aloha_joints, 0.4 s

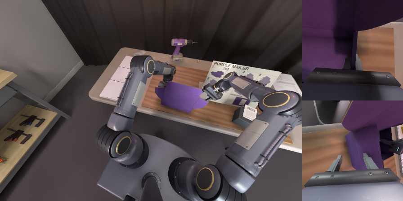R joints 10 60 11 63 -2 72 1, 559 -138 109, -25 46 -85, 8 88 46, 67. L joints -5 70 -1 61 -14 76 19, 520 122 38, -42 -2 -91, -6 100 0, 9. Torso joints 501. Base. Camera 38 26 760, 48 21 -85, 39 -92 0
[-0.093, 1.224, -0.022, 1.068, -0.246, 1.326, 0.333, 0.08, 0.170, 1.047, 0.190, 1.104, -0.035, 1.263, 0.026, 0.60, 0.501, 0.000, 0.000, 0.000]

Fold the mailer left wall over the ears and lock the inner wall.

[-0.093, 1.226, -0.021, 1.064, -0.244, 1.333, 0.331, 0.04, 0.083, 1.083, 0.165, 1.120, -0.061, 1.203, 0.090, 0.52, 0.501, 0.000, 0.000, 0.000]
